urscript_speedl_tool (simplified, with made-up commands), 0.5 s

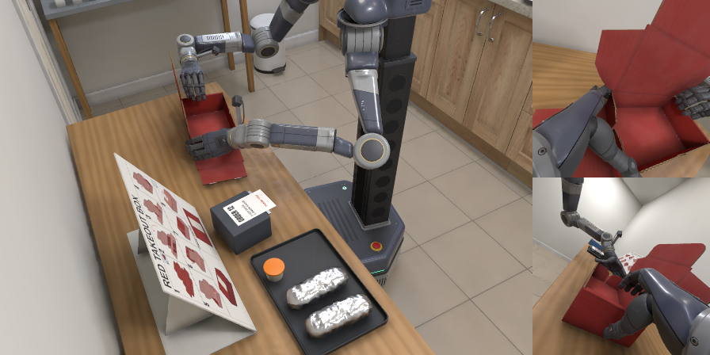R -273 843 1335, 15 78 -61, 18 -62 -76, 77, tips 15 -5 125, 21 87 125, 4 89 125, -13 87 121, -27 87 110. L -217 860 1142, -18 54 82, 96 -9 27, 96, tips 17 37 106, 21 -130 107, 4 -130 108, -13 -131 104, -30 -124 84. Base. Camera 916, -4 67 74, 100 6 0

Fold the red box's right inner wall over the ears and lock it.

right: speedl(in_tool([-0.001, -0.008, 0.007, 0.18, -0.02, -0.01]), a=5)
right: rq_move(78)
right: set_thumb([0.000, 0.021, 0.002])
right: set_index([0.000, -0.011, -0.001])
right: set_middle([0.000, -0.009, 0.000])
right: set_ring([0.000, -0.009, 0.000])
right: set_little([0.000, -0.005, 0.000])
left: speedl(in_tool([0.000, 0.000, 0.000, 0.00, 0.00, 0.00]), a=5)
left: rq_move(0)
left: set_thumb([0.000, 0.000, 0.000])
left: set_index([0.000, 0.000, 0.000])
left: set_middle([0.000, 0.000, 0.000])
left: set_ring([0.000, 0.000, 0.000])
left: set_little([0.000, 0.000, 0.000])
set_base([0.000, 0.000, 0.000])
